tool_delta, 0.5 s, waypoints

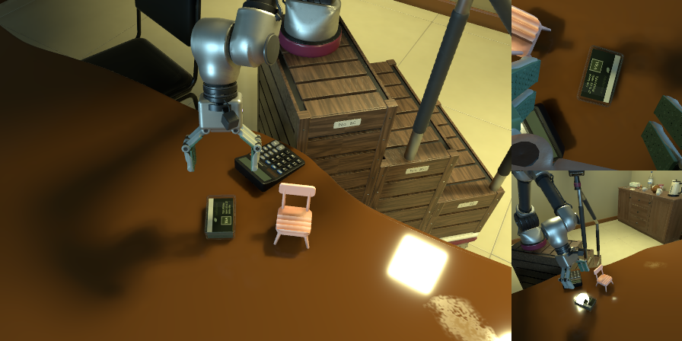R -63 691 638, 1 94 -35, -100 0 -1, 112. Camera 836, 0 74 67, 100 0 0

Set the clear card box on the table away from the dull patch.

R494495469500499500500
